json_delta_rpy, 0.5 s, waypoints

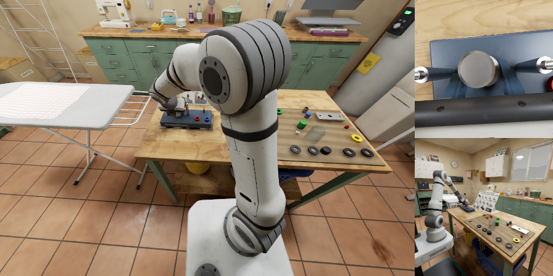R 556 273 62, 50 -6 -86, -11 -99 0, 42. Base. Camera 0 146 527, 63 -3 -77, -5 -100 0

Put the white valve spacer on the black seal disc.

{"arm": {"position": {"x": 0.1, "y": 0.0, "z": -0.1}, "rotation": {"roll": -0.1, "pitch": 0.0, "yaw": 0.0}, "grip": 0.49}}
